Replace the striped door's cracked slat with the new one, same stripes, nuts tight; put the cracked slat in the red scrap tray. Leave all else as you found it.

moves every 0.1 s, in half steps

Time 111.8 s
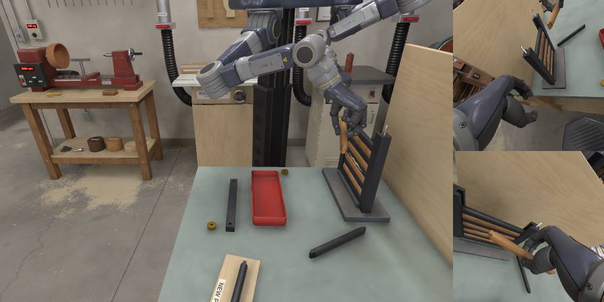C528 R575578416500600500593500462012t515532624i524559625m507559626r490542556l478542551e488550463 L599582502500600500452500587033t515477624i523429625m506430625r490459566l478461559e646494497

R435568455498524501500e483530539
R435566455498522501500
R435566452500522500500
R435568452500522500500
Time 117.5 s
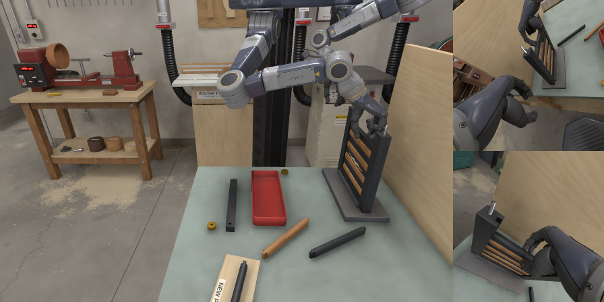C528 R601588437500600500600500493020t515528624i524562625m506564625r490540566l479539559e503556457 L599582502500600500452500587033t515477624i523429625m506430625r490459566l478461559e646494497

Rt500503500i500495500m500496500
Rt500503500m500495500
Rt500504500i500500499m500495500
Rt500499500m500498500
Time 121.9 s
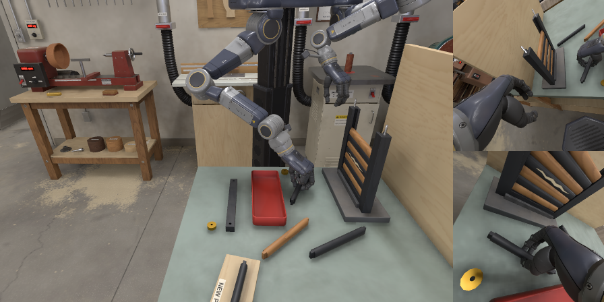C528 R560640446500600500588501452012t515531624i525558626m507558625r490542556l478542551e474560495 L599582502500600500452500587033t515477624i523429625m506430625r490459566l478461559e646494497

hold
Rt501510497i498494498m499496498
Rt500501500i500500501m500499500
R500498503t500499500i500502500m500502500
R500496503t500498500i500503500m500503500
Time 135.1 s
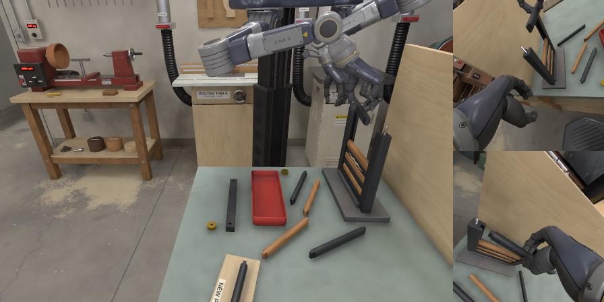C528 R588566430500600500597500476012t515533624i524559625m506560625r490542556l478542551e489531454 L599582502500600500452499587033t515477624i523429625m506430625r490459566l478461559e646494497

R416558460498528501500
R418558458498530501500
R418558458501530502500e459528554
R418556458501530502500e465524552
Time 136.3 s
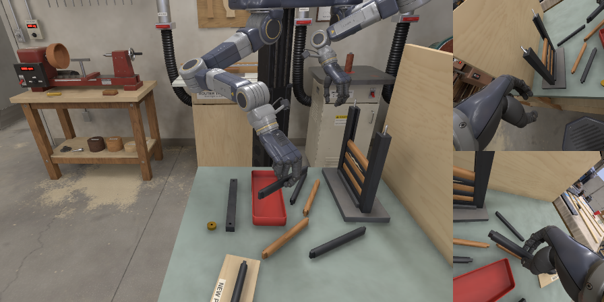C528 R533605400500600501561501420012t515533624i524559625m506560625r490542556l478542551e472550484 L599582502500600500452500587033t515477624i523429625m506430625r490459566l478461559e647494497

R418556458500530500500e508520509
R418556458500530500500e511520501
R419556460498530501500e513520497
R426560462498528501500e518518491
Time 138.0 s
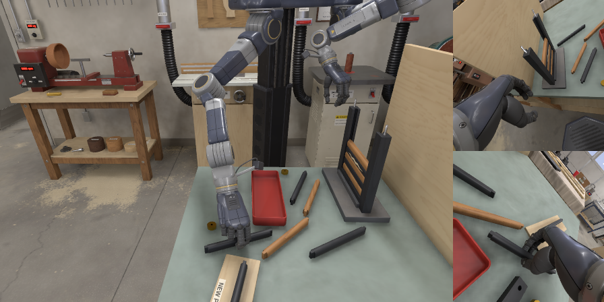C528 R503640385500600500528501404014t514531625i524560625m506560625r490543555l478542550e482562481 L599582502500600500452500587033t515477624i523429625m506430625r490459566l478461559e647494497

R501494502t500497500i500504500m500504500
R500478503t500497500i500504500m500504500
R501458504t501491500i500510500m500510500r500498504l500498504
R505432506500498500500r500499503l500499503
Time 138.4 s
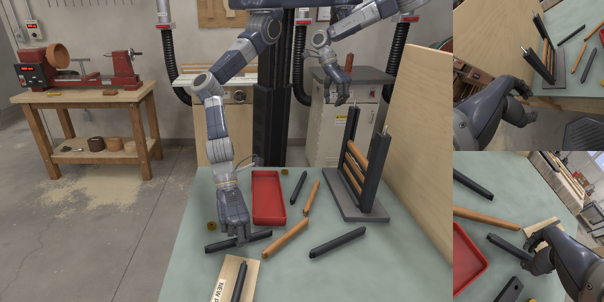C528 R503635385499600500528500404024t514527625i524566625m506566625r490542556l478541551e480561482 L599582502500600500451500587033t515477624i523429625m506430625r490459566l478461559e647494497

R513412510500496500500r500498507l501498506e469466510
R526410520500492500500t500498500r500499504l501499503e468462511
R542422530500484500500i500501500l500500502
R562440542502478499500r500500502l500500502
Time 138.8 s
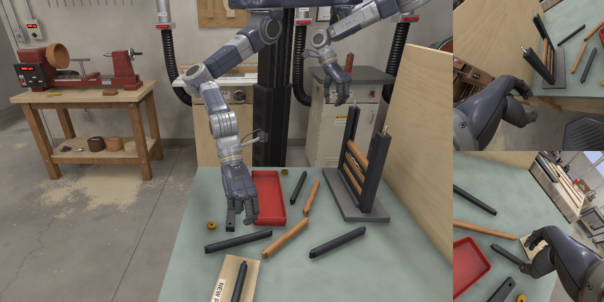C528 R509617388499600500535500406036t515521625i524572625m506572625r490541562l479540556e474554485 L599582502500600500452500587033t515477624i523429625m506430625r490459566l478461559e647494497

R577458551502472499500
R585470557500468500500r500500502e492494509
R586474559500468500500r500500502l500500502e494492505
R587474561500468500500e497494500
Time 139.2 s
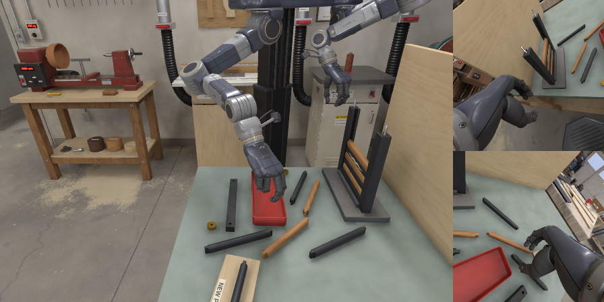C528 R526610400499600500555500416036t515521625i524572625m506572625r490541565l478539558e472552488 L599582502500600500451499587033t515477624i523429625m506430625r490459566l478461559e647494497

R589476559502468499500e501496492
R589476559502468499500r500500501e504498486
R589474559500468500500e505494481
R586474559500468500500e508494475
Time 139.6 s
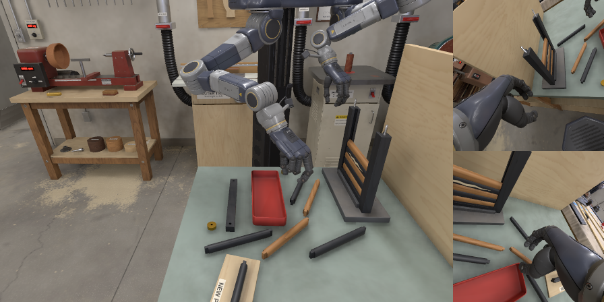C528 R546605413499600500573501432036t515521625i524572625m506572625r490540566l478539559e472551485 L599582502500600500452500587033t515477624i523429625m506430625r490459566l478461559e646494497

R586474559502468499500e512494470
R586476559502468499500e517494463
R588476558500468500500e523496458
R589476559500468500500e529498453
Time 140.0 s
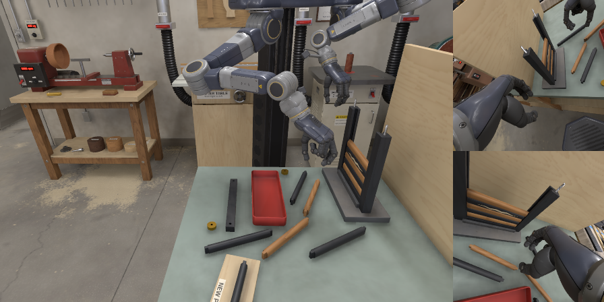C528 R564600425499600500588501452036t515521625i524572625m506572625r490540566l478539559e476550478 L599582502500600500452500587033t515477624i523429625m506430625r490459566l478461559e646494497

R591478555500468500500e536496445
R595482547500468500500e547494437
R598488539502468499500e561496433
R598494526502468499500e571498435
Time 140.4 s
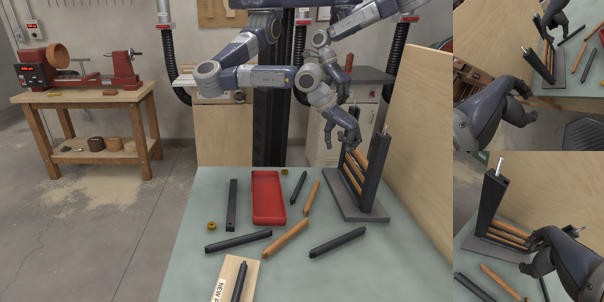C528 R585596435499600500597501475036t515521625i524572625m506572625r490540566l478539559e486549464 L599582502500600500451500587033t515477624i523429625m506430625r490459566l478461559e646494497

R592500516499470498500e573496441
R572504509499478498500
R547502504499486498500
R522500502
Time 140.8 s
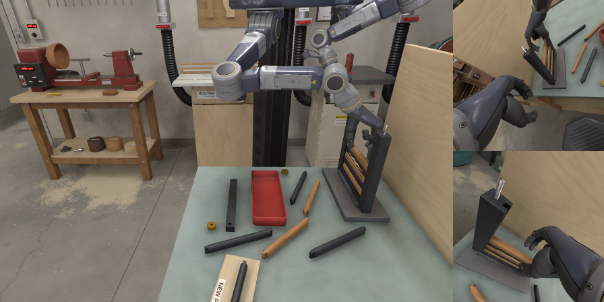C528 R601597437499600500600501492036t515521625i524572625m506572625r490540566l478539559e499548454 L600582502500600500451500587033t515477624i523429625m506430625r490459566l478461559e646494497

hold
hold
hold
hold
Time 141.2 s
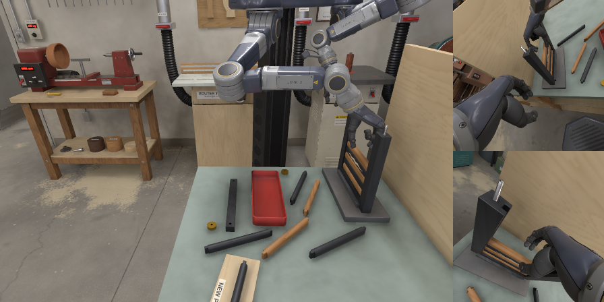C528 R601597437500600500600500493036t515521625i524572625m506572625r490540566l478539559e500549454 L599582502500600500452500587033t515477624i523429625m506430625r490459566l478461559e646494497

hold
R501516502t500506500i500496500m500495500
R498532501
R498536501t500506500i500496500m500495500
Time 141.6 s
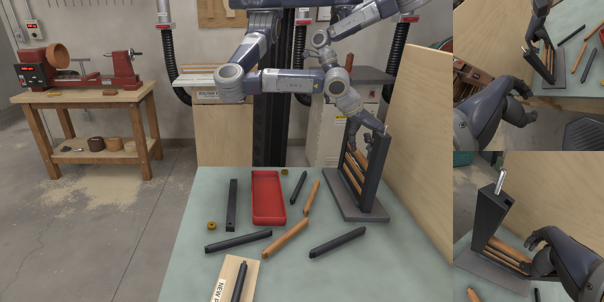C528 R601600437500600500600500493029t515525625i524569625m506568625r490540566l478539559e500550455 L599582502500600500451500587033t515477624i523429625m506430625r490459566l478461559e646494497

R500532503t500506500i500496500m500495500
R500518503500498500500t500505500i500496500m500495500
Rt500505500i500496500m500495500
R501498502500500500500t500505500i500496500m500495500
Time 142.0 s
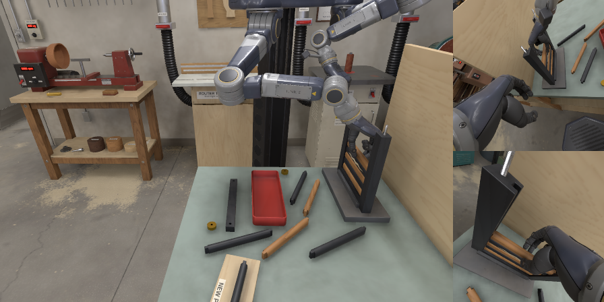C528 R601605437500600500600500493018t515531625i524565625m506563625r490540566l478539559e500553456 L599582502500600500452500587033t515477624i523429625m506430625r490459566l478461559e646494497

Rt500506500i500496500m500495500
Rt500501499i500496500m500499499
Ri500495500m500500499
Rt500507498i500499500m500496499
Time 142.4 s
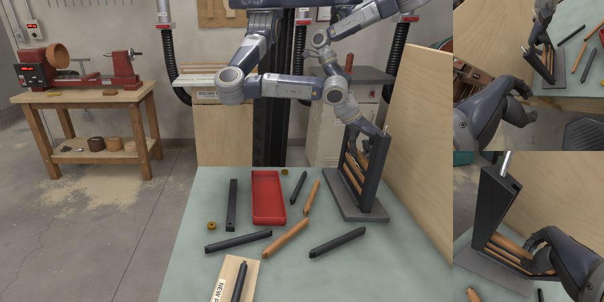C528 R601605437500600500600500493015t515531625i524561626m506561625r490540566l478539559e501553456 L599582502500600500452500587033t515477624i523429625m506430625r490459566l478461559e646494497

Rt501516496i499497499m500493498r500500498l501500498
Rt502523493i498493497m499490496r500500497
Rt502524492i498491497m499489495l501500497
R501496504r500500497
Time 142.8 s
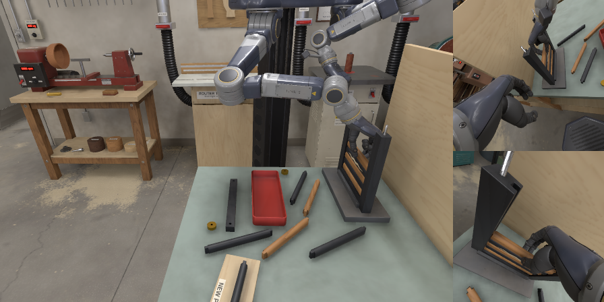C528 R601605437500600500600500493012t515534625i523560625m506560626r490540564l479540557e500553456 L599582502500600500452500587033t515477624i523429625m506430625r490459566l478461559e646494497

R501480504i499491497r500500497l500500498
R503458503l500500498
R503430503r500500497l500501498e499464480
R501408502e500450474
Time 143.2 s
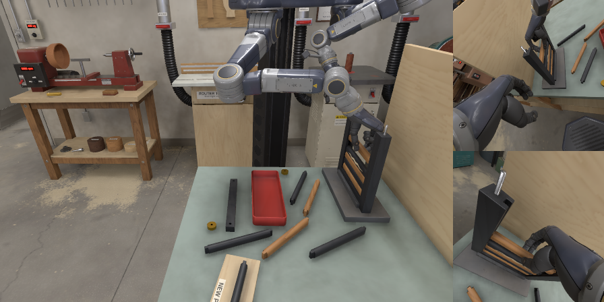C528 R601596437500600500600500493012t515534625i524560625m506560626r491540560l479540555e500549454 L599582502500600500452500587033t515477624i523429625m506430625r490459566l478461559e646494497

R503396503r500500497l500501498e503448475
R501394504e504448476
R501394504e507446477
R498400501r499501499l500501498e505448481
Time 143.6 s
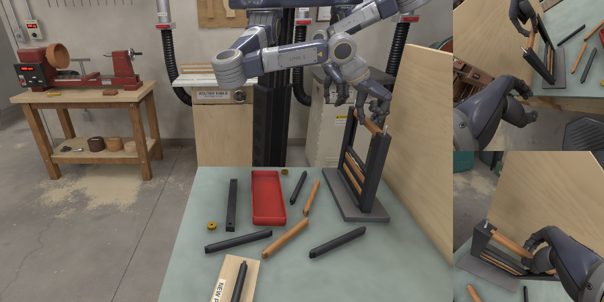C528 R601574437500600500600500493012t515534625i524561625m506560626r491540558l479541553e500537449 L599582502500600500452500587033t515477624i523429625m506430625r490459566l478461559e646494497

R487420490500504500500e500460490
R474442477500506500500e487474500
R453464458500510500500m499488494r500501499e475484510
R436484443500514500500e462496520
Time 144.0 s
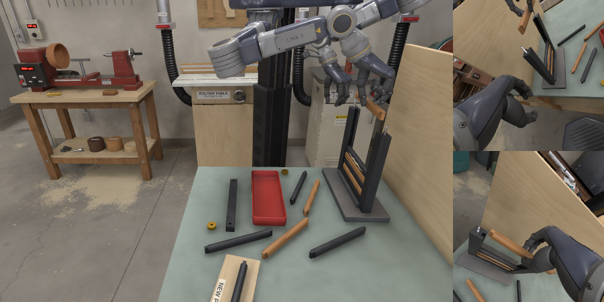C528 R595560431500600500599500489012t515534625i524561625m506560626r490541557l478542551e497530449 L600582502500600500451500587033t515477624i523429625m506430625r490459566l478461559e646494497

R429504437500518500500e457506527
R429524437500520500500t502522492r500502499
R440550445500520500500
R453572458501518502500
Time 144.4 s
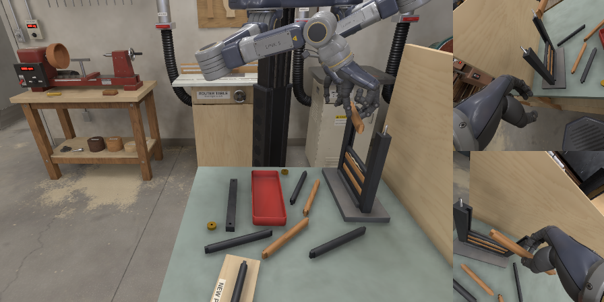C528 R582564419500600500597500476011t515534625i524561625m505560625r490543556l478542551e488535456 L599582502500600500452500587033t515477624i523429625m506430625r490459566l478461559e646494497

R464588468500518503500e484542528
R471594474498518501500e487542528
R475594479497516500500e494546528
R478592482498514501500e499546527
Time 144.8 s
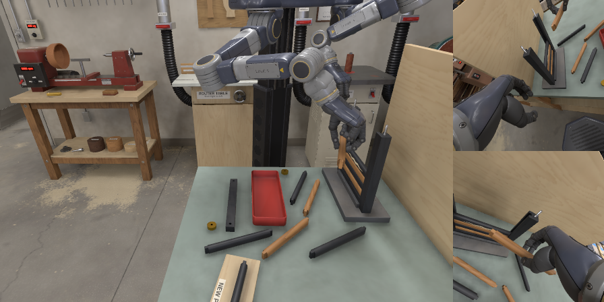C528 R573586411500600500593500462011t515534625i524561625m505560625r490543556l478542551e486545462 L599582502500600500451500587033t515477624i523429625m506430625r490459566l478461559e646494497

R479590484500512500500e503542523
R484588487500510500500e506540521
R487584490498508501500e509540518
R489580493498506501500e511536517
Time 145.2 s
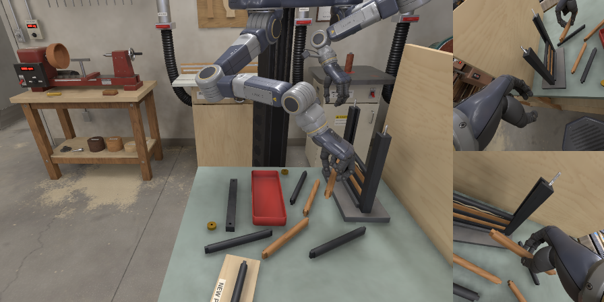C528 R570604407500600501590501456011t515534625i524561625m505560625r490543556l478542551e487554467 L599582502500600500452500587033t515477624i523429625m506430625r490459566l478461559e646494497

R492578496500504500500e514534514
R495574497499504498500e516530513
R496572498
R497568500498502501500
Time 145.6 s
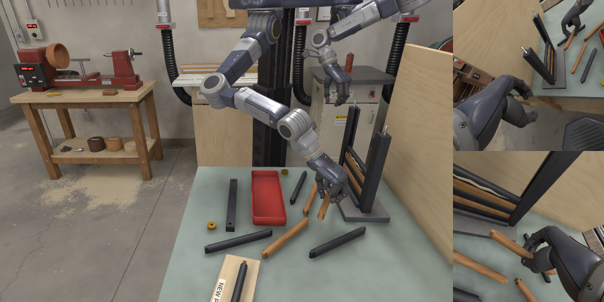C528 R568623406500600500588500453011t515534625i524561625m505560625r490543556l478542551e490561470 L599582502500600500452500587033t515477624i523429625m506430625r490459566l478461559e646494497

R498566501
R500562503
R503552503
R500538503
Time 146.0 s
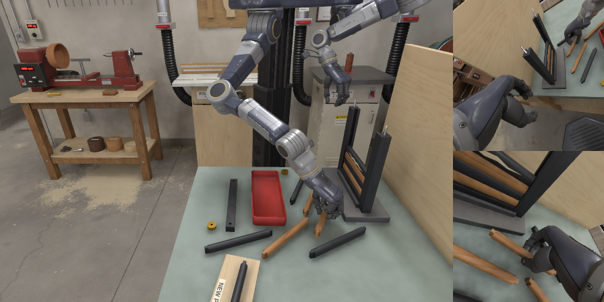C528 R568636406499600500588501452011t515534625i524561625m505560625r490543556l478542551e495566472 L599582502500600500452500587033t515477624i523429625m506430625r490459566l478461559e646494497

R500520503
hold
hold
hold
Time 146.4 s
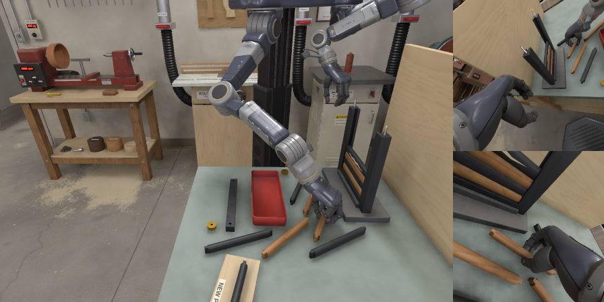C528 R568640406500600500588500452011t515534625i524560625m505560625r490543556l478542551e496567473 L599582502500600500452500587033t515477624i523429625m506430625r490459566l478461559e646494497

R501498502t501516495i499493497m500491496
Rt500506499i500498499m500497499
Rt500499500i500501500m500501500
R501494502t500498500i500502501m500502500e498492494
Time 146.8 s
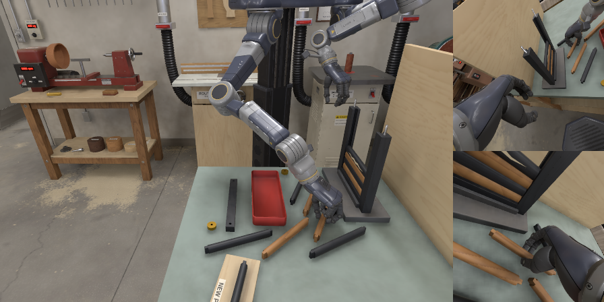C528 R568640406499600500588501452015t515532625i524562625m505561626r490543556l478542551e496567472 L599582502500600500451500587033t515477624i523429625m506430625r490459566l478461559e646494497

R501478502t500497499i500504500m500503500e492488493
R501456504t500497500i500504500m500504500e485484494
R502430509t500489500i500511500m500511500r500498504l500498504e475476494
R503410516500498500500t500491500i500508500m500509500r500499503l500499503e469468494
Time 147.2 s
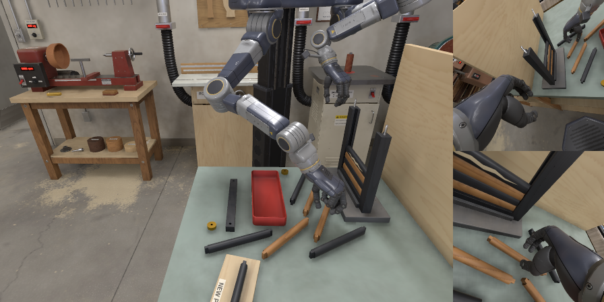C528 R568628406499600500588500452030t515525625i524570626m505569626r490542558l478541553e492564471 L599582502500600500452500587033t515477624i523429625m506430625r490459566l478461559e646494497

R505402535500494500500m501506500r500498507l501498506e467468501
R510408554500488500500r500499504l500500503e467472506
R515424573500484500500r500500504l500500503e470478511
R519438587502482499500r500500502l500500502e473484514
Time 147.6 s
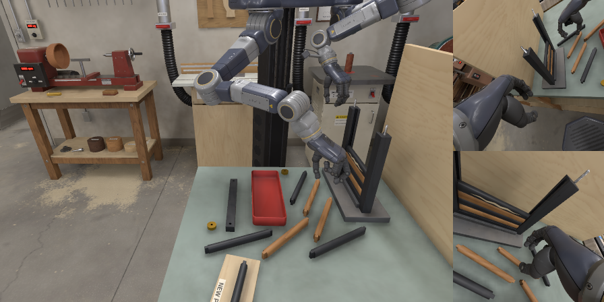C528 R570610419500600499592500461036t515521625i524572625m506572626r490541563l478540557e484558473 L599582502500600500452500587033t515477624i523429625m506430625r490459566l478461559e646494497

R531448593503478500500r500500502
R545456587501476502500
R568470571500474500500r500499502l501500501
R586482549500474500500
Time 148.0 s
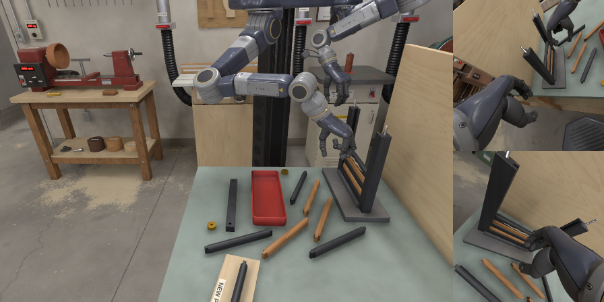C528 R582602436500600499598500478036t515521625i524572625m506572626r490541565l479540559e484556472 L599582502500600500452500587033t515477624i523429625m506430625r490459566l478461559e646494497

R595492526502476499500e565494434
R594500509502480499500
R575504501500486500500
R550502501500490500500
